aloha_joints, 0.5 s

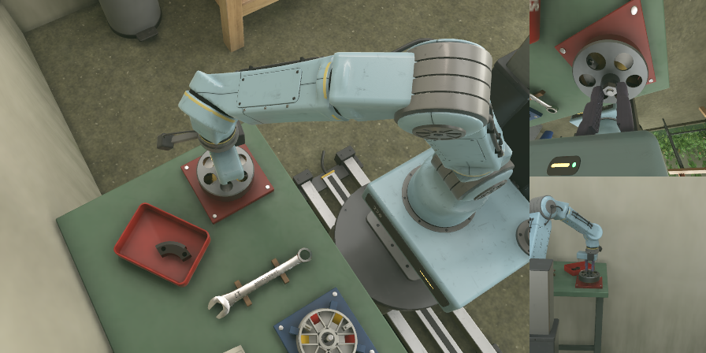R joints 4 26 -37 104 0 66 125, 464 -247 903, 0 0 -100, -20 -98 0, 21. Torso joints 380. Camera 590 115 1692, -20 -34 -92, -86 51 1
[0.073, 0.449, -0.643, 1.812, 0.007, 1.154, 2.179, 0.29, 0.380]

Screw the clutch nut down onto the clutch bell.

[0.243, 0.422, -0.393, 1.788, -0.106, 1.130, 1.355, 0.35, 0.380]
